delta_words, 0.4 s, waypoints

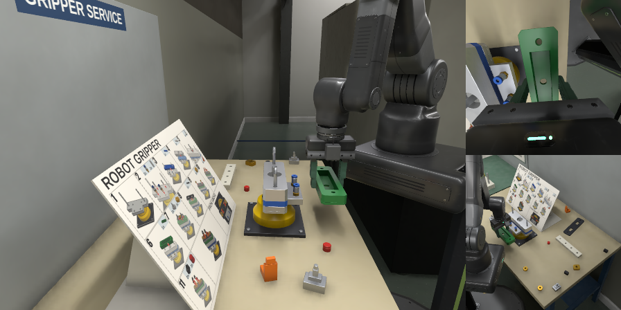R 231 313 683, 0 100 1, 99 0 -11, 56. Base. Camera 1201, -1 32 95, 100 3 0

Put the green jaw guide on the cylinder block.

R left 88 up 107 away 3 tipaway 0 close 10
